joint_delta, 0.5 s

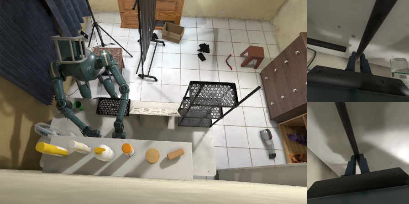R joints 83 0 -87 34 85 -65 141, 678 -13 59, 29 22 -93, -92 32 -21, 13. L joints 80 16 -89 44 77 -43 -166, 747 133 55, 61 -21 -77, 30 95 -2, 14. Torso joints 273. Base. Camera 1057 316 1582, -37 13 -92, 29 96 2

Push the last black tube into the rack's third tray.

R597626433826452461609487 L569586490659505435760486 T498 B500500500
